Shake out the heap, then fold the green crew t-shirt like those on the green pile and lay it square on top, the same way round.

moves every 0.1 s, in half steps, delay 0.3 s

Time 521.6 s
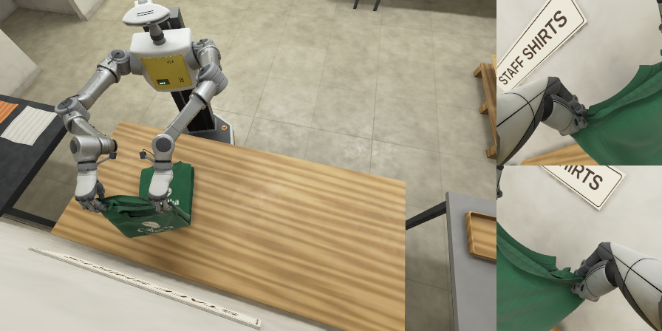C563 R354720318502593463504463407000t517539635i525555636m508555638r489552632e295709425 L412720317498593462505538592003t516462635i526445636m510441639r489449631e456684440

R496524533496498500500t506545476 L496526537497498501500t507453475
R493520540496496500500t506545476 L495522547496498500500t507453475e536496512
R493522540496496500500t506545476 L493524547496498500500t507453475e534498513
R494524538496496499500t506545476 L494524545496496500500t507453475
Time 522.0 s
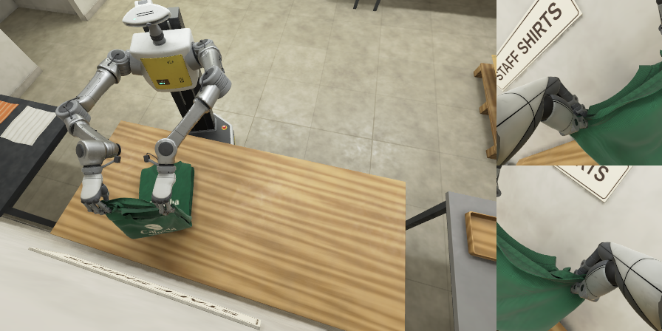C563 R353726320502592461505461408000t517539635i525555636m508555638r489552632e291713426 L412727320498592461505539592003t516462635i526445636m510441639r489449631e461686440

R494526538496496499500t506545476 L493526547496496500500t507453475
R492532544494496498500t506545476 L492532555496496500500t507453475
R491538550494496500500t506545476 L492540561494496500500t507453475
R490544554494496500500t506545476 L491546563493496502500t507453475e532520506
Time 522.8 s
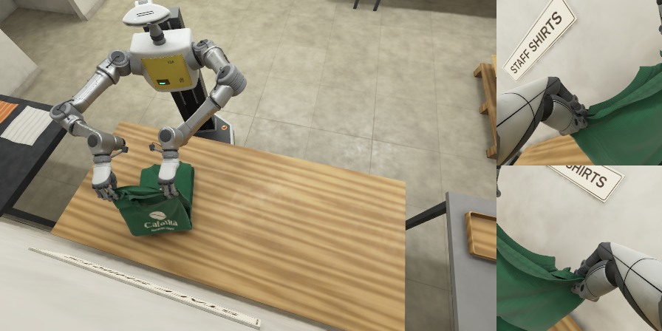C563 R350739338505588453510453412000t517539635i525555636m508556638r489552632e272724434 L408740341500588452499548588003t516462635i526445636m510441639r489449631e475690445

R491552552492496499500t506545476 L492552561492496499500t507454475
R491552552492496499500t506545476 L490554558492496499500t507454475e507530494
R491554552492496499500t506545476 L490556558492496499500t507454475e503534493
R491552550492496499500t506545476 L491554557492498499500t507454475e501536492
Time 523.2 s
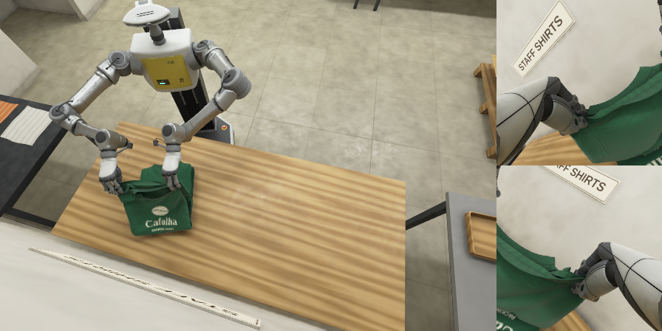C563 R348749348507585448512447416000t517539635i525555636m508556638r489552632e264732439 L406749353502585447497553585003t516462635i526445636m510441639r489449631e479696445

R491554550492496499500t506545476 L491554557492498499500t507454475e497538490
R492552548492498499500t506545476 L491552552492498499500t507454475
R491552546493498497500t506545476 L491554550492498499500t507454475
R492550544493498497500t506545476 L494552549492498499500t507454475
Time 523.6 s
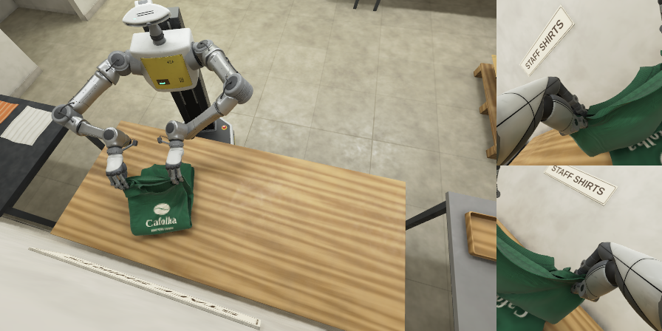C563 R346759358509581443514442420000t517539635i525555636m508556638r489552632e258741446 L404760365503581442495559581003t516461635i526445636m510441639r489449631e480703443

R492550544492498499500t506545476e482538531 L494550549492498499500t507454475e489542489
R493550547492498499500t506545476 L492550548494498500500t507454475e483540489
R492548544492498499500t506545476 L493550547494498500500t507454475e486546491
R494546538494498498500t506545476 L493546540494498500500t507454475e486544491
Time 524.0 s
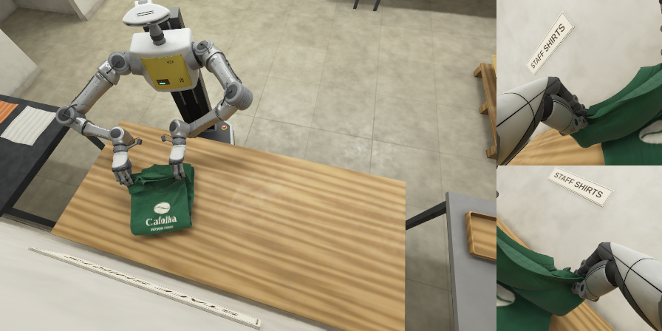C563 R344770367511578438514437423000t517539635i525555636m508556638r489552632e254750453 L403770374504577437494563577003t517461635i526445636m510441639r489449631e479712441

R497542531494498498500t506545476e495518518 L496542533492498499500t507454475e486540492
R496540528494500500500t506545476e495534524 L497540529t507454475m495521488
R494540528494500500500t506545476 L497542529494500498500t507454475
R496540528494498498500t506545476 L497538529494500500500t507454475
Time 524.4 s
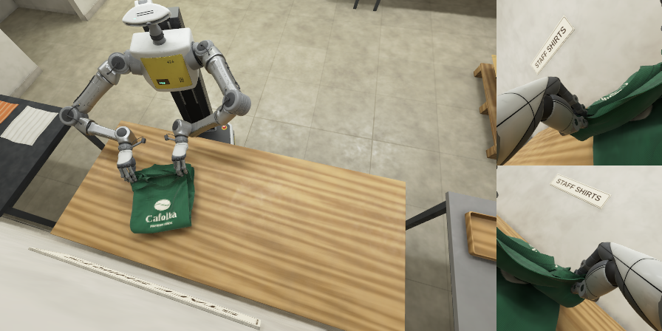C563 R343779375512574434514433427000t517539635i525555636m508556638r489552632e251756459 L401779382505574433494567574003t517461635i526445636m510441639r489449631e476720439

R495536524494498500500t506545476 L497536529494498500500t507454475
R498522516t506545476 L500522517t507454475
Rt506545476 L499508508498500499500t507454475
R501500503t506545476 L501502503t507454475
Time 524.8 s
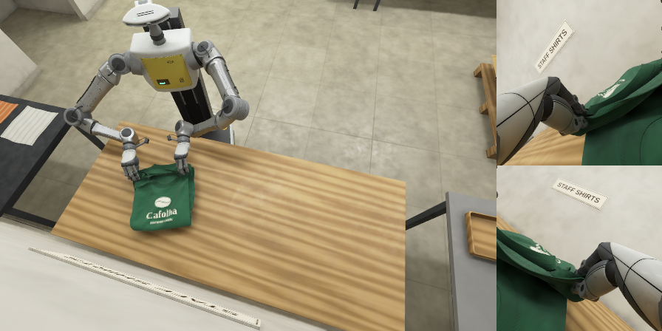C563 R342786380513571431514430430000t517539635i525555636m508556638r489552632e250764465 L401787388506571430494570571003t517461635i526445636m509441639r489449631e474729439

Rt506545476 Lt507454475
Rt506545476 Lt507454475
Rt506545476 Lt507454475
Rt506545476 Lt507454475
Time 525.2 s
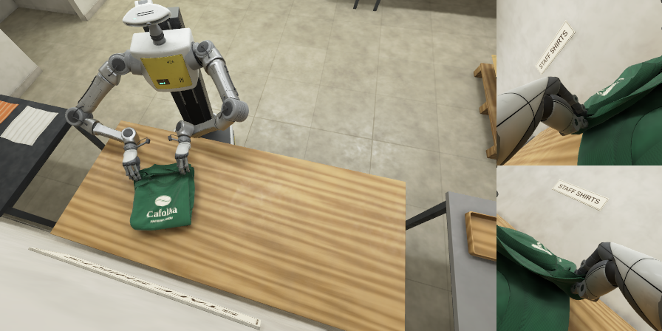C563 R342787380513571431514430430000t517539635i525555636m508556638r489552632e250765465 L401788388506571430494571570003t517461635i526445636m509441639r489449631e474730439

Rt506545476 Lt507454475
Rt506545476 Lt507454475
Rt506545476 Lt507454475
Rt506545476 Lt507454475
Rt506545476 Lt507454475
Rt506545476 Lt507454475
Rt506545476 Lt507454475
Rt506545476 Lt507454475
Rt506545476 Lt507454475
Rt506545476 Lt507454475
Rt506545476 Lt507454475
Rt506545476 Lt507454475
Rt506545476 Lt507454475
Rt506543478i494476488m497484490r500501500 Lt506456477i492526487m496520489r500499500
Rt503528488i497489494m498495494r500508501 Lt503471487i495513493m497509493r500491501
Rt499502498i500511501m499511498r500517500 Lt499498497i499491500m498490499r500485501
Rt498487500i500518501m500518499r500520501 Lt498513499i500482499m500488497r500473502
R499500504499500497500t497483500i499520499m499518499r500513499 L500500504t497517500i500480499m499486497r500480500
Rt497484500r500510499 Lt497518501i500484499m499490498r500489499
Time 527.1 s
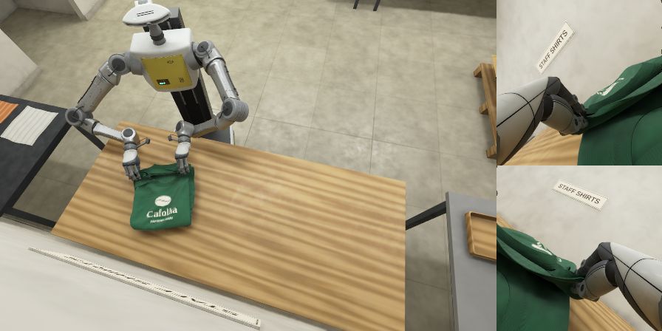C563 R342787380513571431514430430002t517541634i525559636m507560636r489559632e250765465 L401788388506571430494571570004t517459634i525441637m507437638r489442632e474730439

Rt499494500i500505499m500504500r500505499 Lt499506500i500495499m500495499
Rt500499500 L499500502t500500501i500501500m500499500r500501499
R501502503t500501500m500499500 L500500504t500497500r500501500
Ri500499500 Lt500496499i500499500r500502500
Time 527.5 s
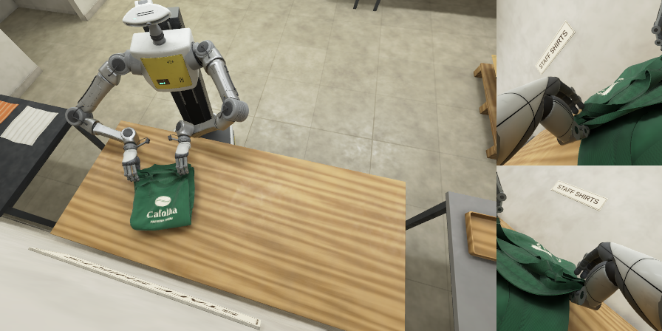C563 R342787380514571431513429431037t514524634i524577635m506577635r489576631e250765466 L401788389506571430494571570039t514477634i525421635m506424635r489423632e474730439

R500500504 Lt501491499i500502500m500502500r500505500
Lt501491498i499503499
L499500502t500492499m500502500
Lt500497500m500502500r500502500
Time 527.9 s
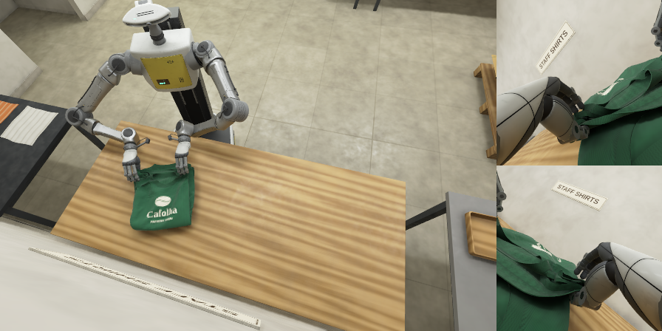C563 R342787381514571431513429431035t514525634i525576635m506576635r489576631e250765466 L401788389506571430494571570033t515472634i525423635m506424635r489425631e474730439

Lt499501501m500501500
L501500503i501500501
Lr500501500
Lm500501500r500502500
Lt500501500
R500500511 L500500511e496498499
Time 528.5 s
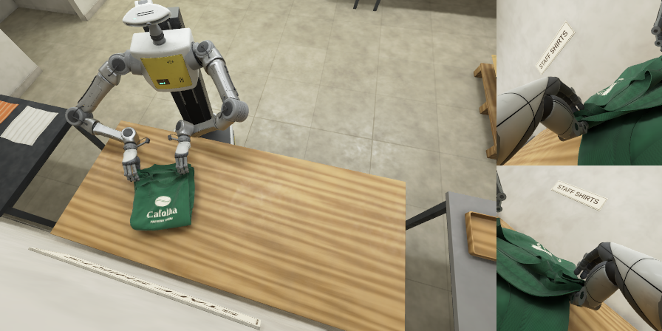C563 R342787381514571431513429431035t514525634i525576635m506576635r489576631e250765466 L401788389506571430494571570025t516467634i525426635m506427635r489430631e474730439

R498500523502500501500 L500498523502498501500r500501500e494498498
R497498531 L497496531
R498496533504500501500 L496498533504500500500
R498498533e489492506 L499498532t500501500
R499498532504498501500 L499498532504500500500t499505500m500498500r500493500
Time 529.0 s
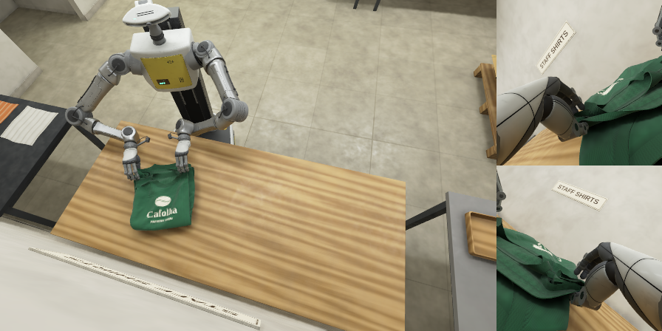C563 R341787384514571431514430430035t514525634i525576635m506576635r489576631e248765467 L400787393506571430493570571025t516468634i525426635m506428635r489432631e473730438

R499490525508500501500 L497490525508500501500t499506500i500498500m500496500r500492500
R500480517516500504500 L498480516515500501500r500493500e508472501
R503474510520500503500 L499472508521500502500
R503472508522500504500 L499472508523500502500
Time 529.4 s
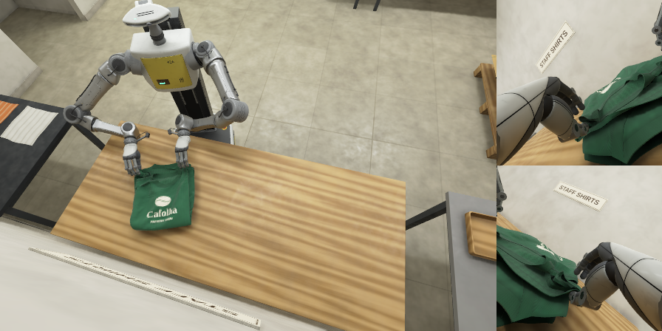C563 R341786390513574434514433427035t514525634i525576635m506576635r489576631e246763469 L400786399506574433493567574030t515472634i525426635m506426635r489426631e474731439

R501472509522502504500 L499472508523500502500
R503470510521500506500 L499472508523502502500
R503470510521500506500 L500472506521502502500
R501472509522500504500 L498472506521500502500e510456506
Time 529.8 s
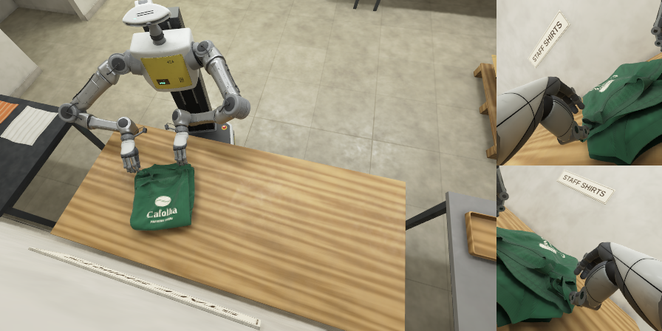C563 R341781392511583446515444418035t514525634i525576635m506576635r489576631e246755464 L399781401505583445492555583034t515474634i525424635m506424635r489424631e477723440

R500480506516502504500 L498480506515500501500
R500490504
R501498503502500501500 L501498503502500501500
hold
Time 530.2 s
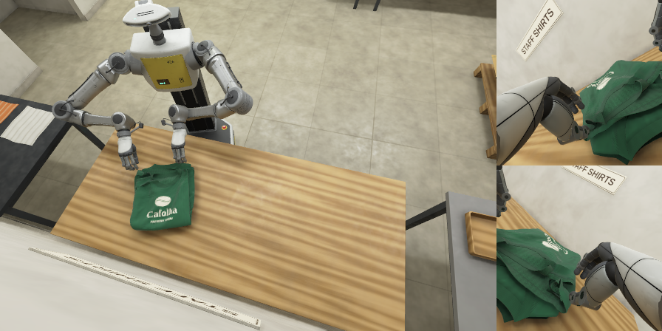C563 R341776394508590458517457411035t514525634i525576635m506576635r489576631e246747460 L399776402504590457492543590034t515474634i525424635m506424635r489424631e479715441

hold
hold
hold
hold
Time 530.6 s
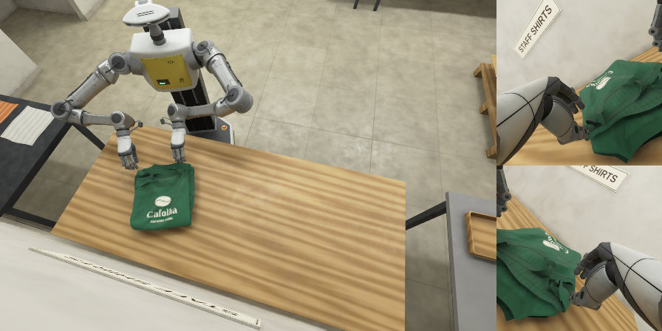C563 R341776394508591459517458411035t514525634i525576635m506576635r489576631e246746459 L399776402504591458492542590034t515474634i525424635m506424635r489424631e480715441

L502502501
hold
L502502501
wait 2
R502502494498500499500 L505502493503514499500
R503504486496500500500 L506504485505526498500
R505504481494502500500e507506494 L509506482507534498500e550478532
R505504481494502498500 L509506482507536498500e551478535
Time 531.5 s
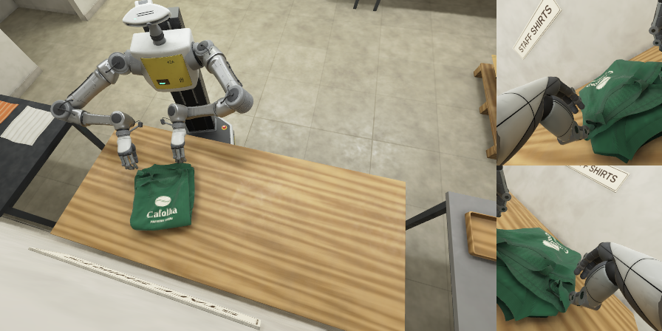C563 R341776394508591458517458411035t514525634i525576635m506576635r489576631e246747459 L399776401503591459495542591034t515474634i525424635m506424635r489424631e481715442

R505504482494500498500 L509506482507536498500e547482535
R505506482494500500500 L509506482506534500500e541486533
R503504482 L507504481506534500500
R503504482496502499500 L507506481507536498500
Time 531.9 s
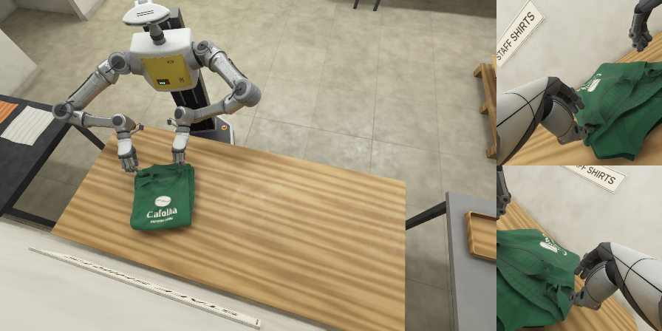C563 R342777389509589455516454413035t514525634i525576635m506576635r489576631e248748458 L400778398495593464518537591034t515474634i525424635m506424635r489424631e491710449

R505504482494502498500 L507506481507536498500
R505504482 L509506482507536498500
R503504482494500500500 L509506482506534500500
R503504482494500500500 L508506479506534500500
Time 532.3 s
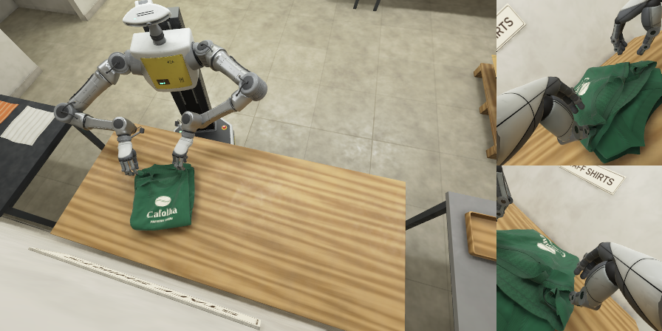C563 R343777385509587452515451414035t514525634i525576635m506576635r489576631e249750457 L401779394489595470540532586034t515474634i525424635m506424635r489424631e497708454

R505506482494500500500 L508506479507534498500
R505506482496502499500 L507506481505532498500
R502514488496502499500 L504514491503520499500
R500522494e504510501 L501522498502508501500
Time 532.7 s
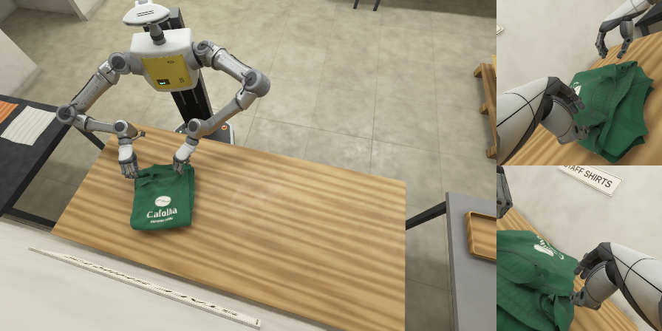C563 R343778381509585449515448416035t514525634i525576635m506576635r489576631e251752456 L403780390483596478561527575034t515474634i525424635m506424635r489424631e499705456

R501528498 L499528502
R501526498 L499528502
R501528498 L499530502
R501526498 L501528503e496522494
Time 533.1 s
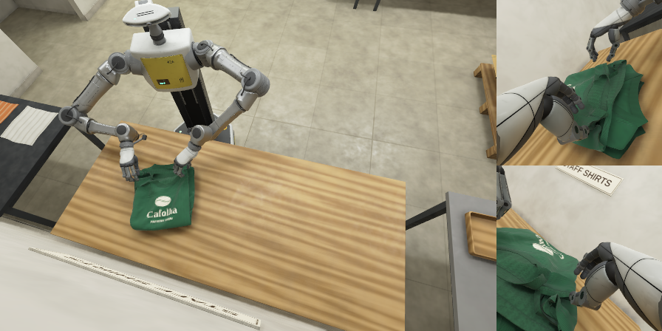C563 R344782379509584447514446417035t514525634i525576635m506576635r489576631e252755456 L403784388482597482568526569034t515474634i525424635m506424635r489424631e499706455

R500518500 L501518503
hold
hold
hold
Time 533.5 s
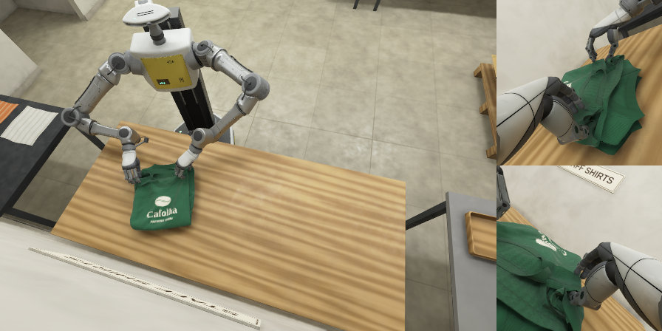C563 R344787378509585447514447417035t514525634i525576635m506576635r489576631e253758457 L403789388482597482567526569034t515474634i525424635m506424635r489424631e499711455

hold
R500502500t500501500i500498500m500498500r500498500 L500500500t500499500i500502500m500501500r500502500
R501502498t501504500i500495500m500495500r500495500 Lt501496500i500505500m500504500r500505500
R501504498i500495500m500495500r500495500 L500502500
R501504498t501504500i500495500m500495500r500495500 L500502500i500505500m500504500r500505500
Rt500503500i500495500m500495500r500495500 L501502498t500497500i500505500m500504500r500505500
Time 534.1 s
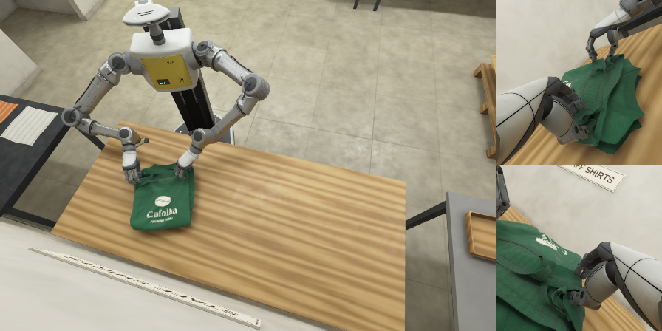C563 R344787378509585447514447417032t515526634i525574635m506574635r489574631e253758457 L403789388482597482567526569031t515473634i525426635m506425635r489426631e499711455

R500504500500498500500t500503501i500495500m500495500r500495500 Li500505500m500504500r500505500
R501504498t500503501i500495500m500495500r500495500 L498500499t500497500i500505500m500504500r500505500
R499504497t501504500i500495500m500495500r500495500 Lt500497500i500505500m500504500r500505500
R501504498t501506500i500495500m500495500r500495500 L500500500i500505500m500504500r500505500
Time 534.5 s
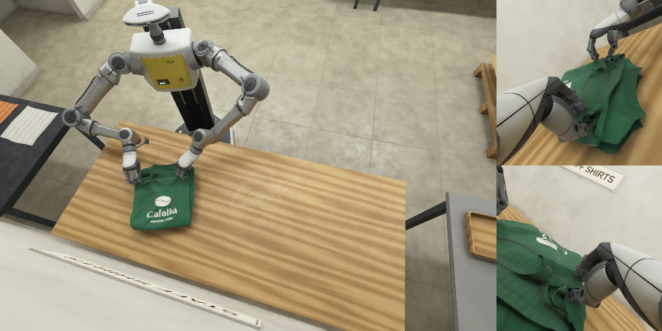C563 R344788377509585447514447417021t515531634i525567636m506568635r489568631e253758457 L403789388482597482567526569022t515469634i525432635m506430635r489432631e499711454

R500504500t501506500i500494500m500495500r500495500 L500502500t500497500i500505500m500504500r500505500
Rt501505500i500494500m500495500r500495500 Lt500497500i500506500m500504500r500505500
Rt501506500i500494500m500494500r500495500 Lt501496500i500506500m500504500r500505500
Rt501506500i500494500m500494500r500495500 Li500506499m500504500r500505500
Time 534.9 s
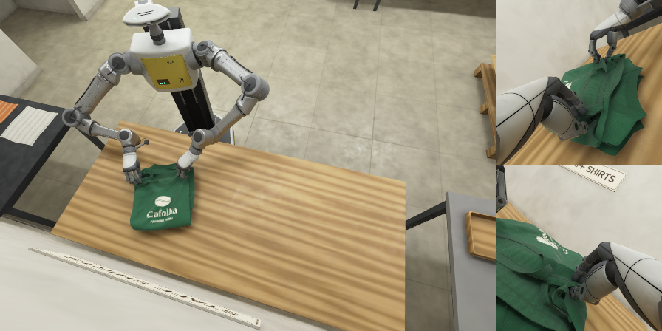C563 R344789376509585447515447417009t516536635i525561636m506562636r489562631e253759457 L403789387482597482567526569013t516466634i525438636m506435635r489438631e498711454

Rt501506500i500494499m500494500r500495500 Lt501496500i500506499m500505500r500505500
Rt501507499i500494498m500493499r500494500 Li500505499m500505500r500505500
Rt501505499i499496499m500497498 Lt501496500m500505500r500504500
Rt503522492i497488495m500492495 Lt501495500m500505500
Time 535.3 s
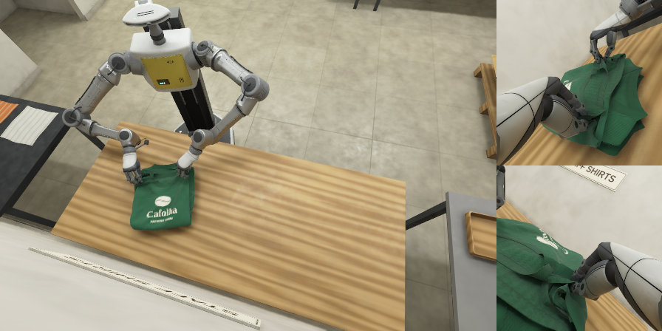C563 R344789376509585447515447417000t517540636i526556636m506557637r489555632e253759457 L403789387482597482567526569004t516463634i526445635m506440635r489444632e498711454

Rt505537483i494480491m499488493 Lt501494500i499503499m500506500
Rt507547474i492474487m498484491 Lt501491497i498504498m500503498
Rt507546474i492475487 Lt503474490i495514494m499508495
Rt507546474 Lt505459480i493523489m499513492
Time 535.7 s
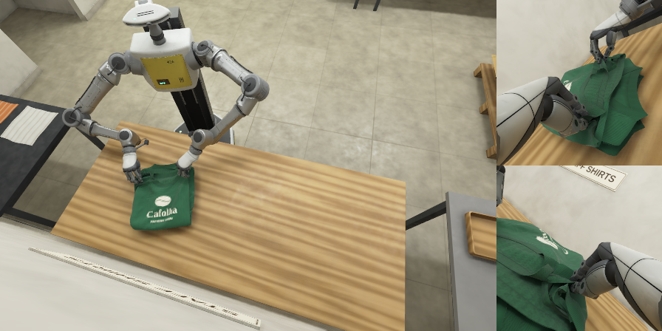C563 R344789376509585447515447417000t517541635i526554636m507556637r489551632e253759457 L403789387482597482567526569001t516462635i526446636m506444637r489448632e498711454

Rt507547474i492475487 Lt506455476i493526487m499515492
Rt507547474m495483491 Lt506456476i493527486
Rt507547474 Lt506456475i493526486
Rt507547474 Lt506456475
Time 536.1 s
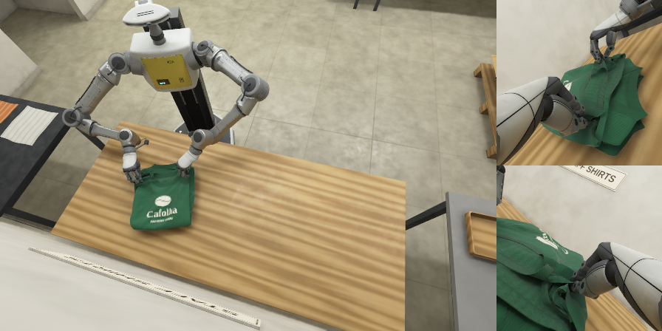C563 R344789376509585447515447417000t517541635i526554636m510556637r489551632e253759457 L403789387482597482567526569000t517461635i525446636m507445636r489448632e498711454

Rt507547474 Lt506456476
Rt507547474 Lt506456476
Rt507547474 Lt506456476
Rt507546474 Lt506456476
R500494504502500501500t507546474 L501494503t506456476
R500484506t507546474 L501486503t506456476
R499476508t507547474 L502482505t506456476
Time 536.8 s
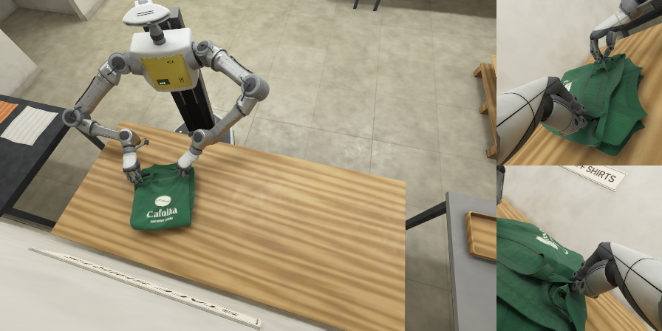C563 R344789376509585447515447417000t517541635i526554636m508556637r489551632e253759457 L403789387482597482567526569000t517460635i526446636m506445636r489448632e498711454

R499474508500502500500t507547474 L502482505500502500500t506456476
R499474508t507546474 L500480504t506456476
R499476508t507546474e496480494 L501480503t506456476
R498482516t507547474 L501486509497498501500t506456476
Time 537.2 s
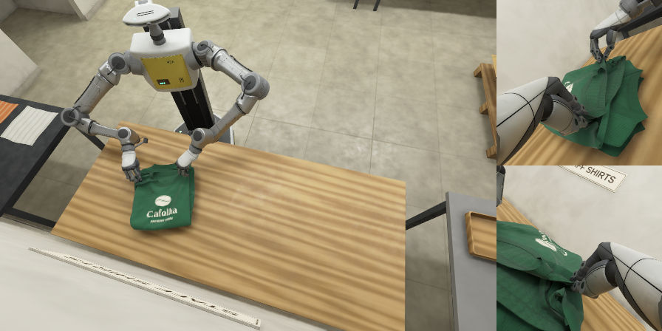C563 R344784378509585448514447416000t517541635i526554636m508556637r489551632e253756457 L403786388482597482568526569000t517460635i526446636m506445636r489448632e499708455

R498488523496502499500t507547474 L501492513494496504500t506456476
R498496527t507546474 L502496518493494506500t506456476
R498496527494502500500t507546474 L504496517493492506500t506456476
R496498526494504500500t507546474 L502496518493494506500t506456476
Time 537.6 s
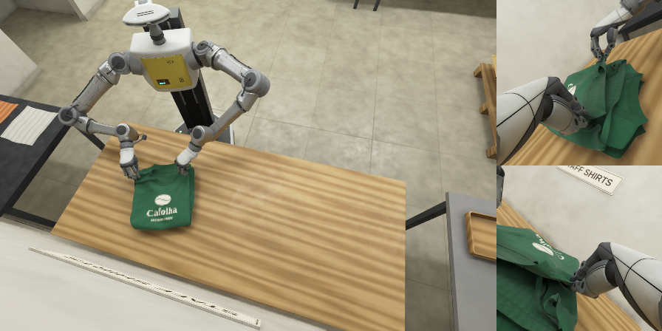C563 R344781380509585447514447416000t517541635i526554636m508556637r489551632e252754457 L403783389481596480567528569000t517460635i526446636m506445636r489448632e500707456

R497498529t507547474 L500496517493494506500t506456476
R497496529496502500500t507547474 L502498518493494506500t506456476
R498496527496502500500t507546474 L502498516494494504500t506456476
R497498518t507546474 L501498513497496503500t506456476
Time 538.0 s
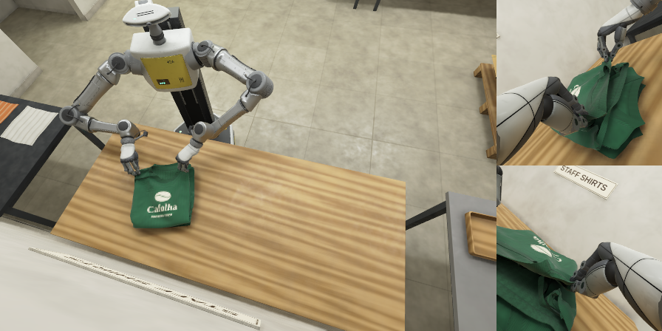C563 R343780385508583444512444418000t517541635i526554636m508556637r489551632e251757459 L404782392478594474562534571000t517460635i526446636m506445636r489448632e504713460

R499500508t507546474 Lt506456476
Rt507547474 L499502502499500502500t506456476
Rt507547474 Lt506456476
Rt507546474 Lt506456476
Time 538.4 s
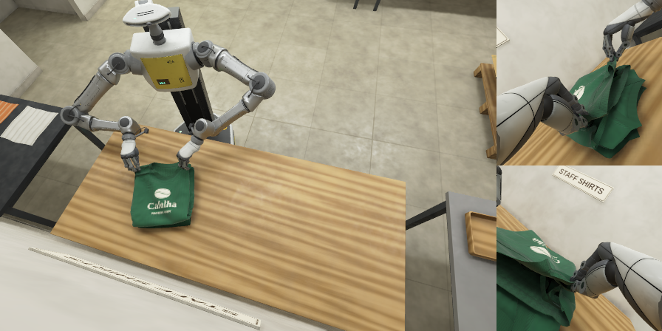C563 R343779389508582443511442419000t517541635i526554636m508556637r489551632e250758460 L404781394477593471559537572000t517460635i526446636m506445636r489448632e506716462

Rt507546474 Lt506456476
R499500502498500499500t507546474 Lt506456476
Rt507547474e499494497 L499500504t506456476
Rt507547474 Lt506456476
Rt507546474 Lt506456476
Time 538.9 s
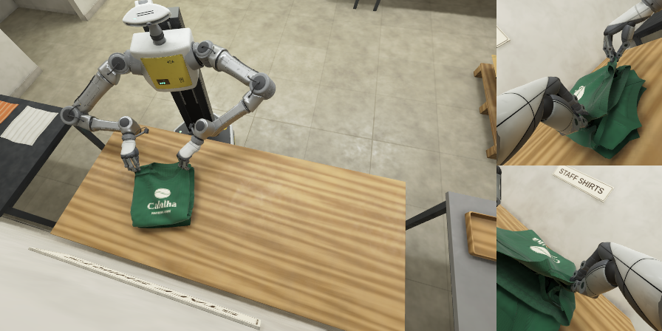C563 R343779389508581442511442419000t517541635i526554636m508556637r489551632e250758460 L404781394476593471559538571000t517460635i526445636m506445636r489448632e507717462

Rt507546474 Lt506456476
Rt507546474 Lt506456476
Rt507547474 Lt506456476
Rt507547474 Lt506456476
Rt507546474 Lt506456476
Rt507546474 Lt506456476
Rt507546474 Lt506456476
Rt507547474 Lt506456476
Rt507547474 Lt506456476
Rt507546474 Lt506456476
Rt507546474 Lt506456476
Rt507546474 Lt506456476
Rt507547474 Lt506456476
Rt507547474 Lt506456476
Rt507546474 Lt506456476
Rt507546474 Lt506456476
Rt507546474 Lt506456476
Rt507547474 Lt506456476
Rt507547474 Lt506456476
Rt507546474 Lt506456476
Rt507546474 Lt506456476
Rt507546474 Lt506456476
Rt507547474 Lt506456476
Rt507547474 Lt506456476
Rt507546474 Lt506456476
Rt507546474 Lt506456476
Rt507546474 Lt506456476
Rt507547474 Lt506456476
Rt507547474 Lt506456476
Rt507546474 Lt506456476
Rt507546474 Lt506456476
Rt507546474 Lt506456476
R500502506498500499500t507547474 L501502509497498503500t506456476
R498502510494500500500t507547474 L502502516492496505500t506456476
R498504510492500499500t507546474 L503504520489494506500t506456476
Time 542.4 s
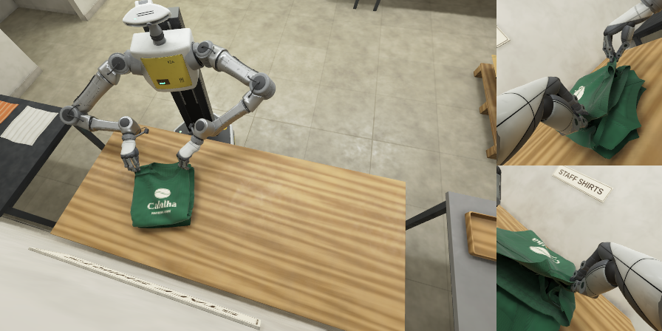C563 R343779389508581442511442420000t517541635i526554636m508556637r489551632e250757460 L404781394476593471559538571000t517460635i526445636m506445636r489448632e507717462

R498504510492500499500t507546474 L503504520491492507500t506456476
R498506510494500500500t507546474 L503506520491492507500t506456476
R498504510492500499500t507546474 L503506520491494507500t506456476
R498504510492500499500t507546474 L503506520489494506500t506456476
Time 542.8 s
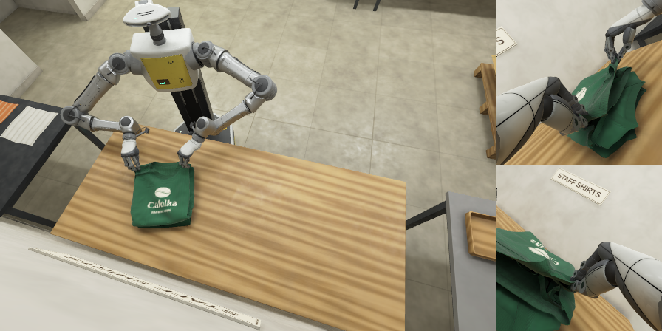C563 R342780390508578439510438422000t517541635i526554636m508556637r489551632e249759462 L404782397474590465555544571000t517460635i526445636m506445636r489448632e510724465

R498504510492500499500t507546474 L503506520489494506500t506456476
R499506508t507546474 L502510518493496506500t506456476
R499510508t507546474 L502512511t506456476e503516508
R497512507t507546474 L501514509t506456476e501506503
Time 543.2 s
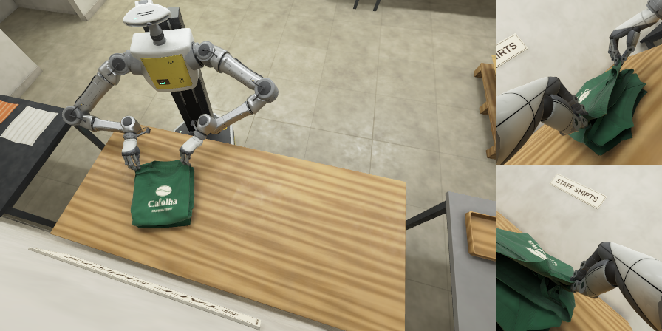C563 R342780392509575434510434426000t517541635i526554636m508556637r489551632e249762464 L404783400471586457549552570000t517460635i526445636m506445636r489448632e512732469

R496514509t507546474 L501514509t506456476
R498514510t507546474 L501516509t506456476
R501512509t507546474 L502514507t506456476
R500508506t507546474 L502510505t506456476
